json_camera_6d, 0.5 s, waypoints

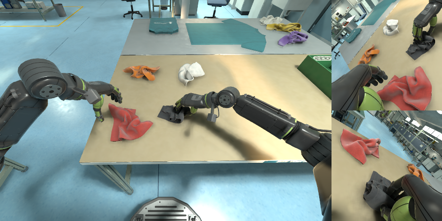R 82 15 655, -22 54 81, -86 -51 10, 10, tips 16 40 121, 21 65 124, 4 67 124, -13 65 122, -28 66 109. L -197 -6 496, 0 65 76, -41 69 -59, 80, tips 15 1 124, 20 -94 125, 4 -94 125, -13 -95 122, -27 -95 107. Base. Head 0 50. Camera 1335, 0 -64 -77
{"right": {"position": [0.082, 0.015, 0.655], "rotation": [-0.468, 0.672, -0.574, -0.855, -0.508, 0.103], "gripper": 0.010, "thumb": [0.016, 0.040, 0.121], "index": [0.021, 0.065, 0.124], "middle": [0.004, 0.067, 0.124], "ring": [-0.013, 0.065, 0.122], "little": [-0.028, 0.066, 0.109]}, "left": {"position": [-0.197, -0.006, 0.496], "rotation": [0.911, 0.318, -0.264, -0.413, 0.693, -0.591], "gripper": 0.080, "thumb": [0.015, 0.001, 0.124], "index": [0.020, -0.094, 0.125], "middle": [0.004, -0.094, 0.125], "ring": [-0.013, -0.095, 0.122], "little": [-0.027, -0.095, 0.107]}, "base": [0.000, 0.000, 0.000], "head": [0.001, 0.872]}

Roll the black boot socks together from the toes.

{"right": {"position": [0.079, 0.016, 0.660], "rotation": [-0.467, 0.670, -0.577, -0.858, -0.501, 0.112], "gripper": 0.000, "thumb": [0.019, 0.066, 0.108], "index": [0.020, 0.045, 0.118], "middle": [0.004, 0.056, 0.122], "ring": [-0.013, 0.061, 0.122], "little": [-0.028, 0.062, 0.109]}, "left": {"position": [-0.197, -0.006, 0.496], "rotation": [0.911, 0.318, -0.264, -0.413, 0.693, -0.591], "gripper": 0.080, "thumb": [0.015, 0.000, 0.124], "index": [0.020, -0.094, 0.125], "middle": [0.004, -0.094, 0.125], "ring": [-0.013, -0.095, 0.122], "little": [-0.027, -0.096, 0.107]}, "base": [0.000, 0.000, 0.000], "head": [0.000, 0.872]}
